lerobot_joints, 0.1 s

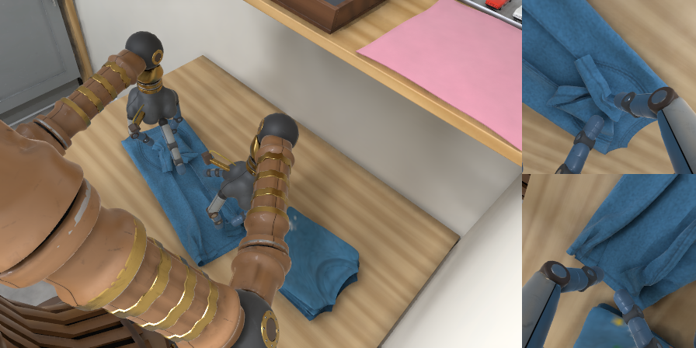R joints 57 34 -97 93 51 -100 58, 482 -148 884, -35 10 -93, 90 -26 -36, 25, tips 0 -23 179, 146 0 158, 0 22 179, -146 0 158. L joints 82 -21 -72 106 -20 -99 -25, 509 179 885, 0 0 -100, -98 18 0, 26, tips 0 23 179, 146 0 157, 0 -23 179, -146 0 158. Torso joints 589. Base. Camera 118 -548 1756, 47 41 -78, 73 -68 8
{"right_j1.pos": 56.9, "right_j2.pos": 34.0, "right_j3.pos": -96.9, "right_j4.pos": 93.0, "right_j5.pos": 51.3, "right_j6.pos": -100.2, "right_j7.pos": 57.8, "right_grip.pos": 13, "right_thumb_x.pos": 0.0, "right_thumb_y.pos": -22.6, "right_thumb_z.pos": 179.1, "right_index_x.pos": 145.8, "right_index_y.pos": -0.2, "right_index_z.pos": 157.8, "right_middle_x.pos": -0.1, "right_middle_y.pos": 22.5, "right_middle_z.pos": 178.7, "right_ring_x.pos": -145.7, "right_ring_y.pos": 0.0, "right_ring_z.pos": 157.8, "left_j1.pos": 82.3, "left_j2.pos": -20.5, "left_j3.pos": -72.5, "left_j4.pos": 105.9, "left_j5.pos": -19.7, "left_j6.pos": -98.6, "left_j7.pos": -24.7, "left_grip.pos": 13, "left_thumb_x.pos": 0.0, "left_thumb_y.pos": 22.5, "left_thumb_z.pos": 179.0, "left_index_x.pos": 145.7, "left_index_y.pos": 0.0, "left_index_z.pos": 157.4, "left_middle_x.pos": 0.1, "left_middle_y.pos": -23.1, "left_middle_z.pos": 179.0, "left_ring_x.pos": -145.6, "left_ring_y.pos": 0.0, "left_ring_z.pos": 157.9, "t1.pos": 589.2, "forward.pos": 0.0, "left.pos": 0.0, "turn_left.pos": 0.0}

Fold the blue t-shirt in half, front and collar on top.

{"right_j1.pos": 56.8, "right_j2.pos": 34.0, "right_j3.pos": -96.9, "right_j4.pos": 92.9, "right_j5.pos": 51.3, "right_j6.pos": -100.1, "right_j7.pos": 57.8, "right_grip.pos": 13, "right_thumb_x.pos": 0.0, "right_thumb_y.pos": -22.5, "right_thumb_z.pos": 179.0, "right_index_x.pos": 146.3, "right_index_y.pos": -0.2, "right_index_z.pos": 157.8, "right_middle_x.pos": 0.0, "right_middle_y.pos": 22.6, "right_middle_z.pos": 178.6, "right_ring_x.pos": -146.3, "right_ring_y.pos": 0.0, "right_ring_z.pos": 157.8, "left_j1.pos": 81.9, "left_j2.pos": -19.2, "left_j3.pos": -72.8, "left_j4.pos": 105.9, "left_j5.pos": -18.2, "left_j6.pos": -98.2, "left_j7.pos": -23.1, "left_grip.pos": 13, "left_thumb_x.pos": 0.0, "left_thumb_y.pos": 22.5, "left_thumb_z.pos": 179.0, "left_index_x.pos": 145.8, "left_index_y.pos": 0.0, "left_index_z.pos": 157.3, "left_middle_x.pos": 0.2, "left_middle_y.pos": -22.9, "left_middle_z.pos": 179.0, "left_ring_x.pos": -145.6, "left_ring_y.pos": 0.0, "left_ring_z.pos": 157.7, "t1.pos": 589.7, "forward.pos": 0.1, "left.pos": 0.0, "turn_left.pos": 0.0}
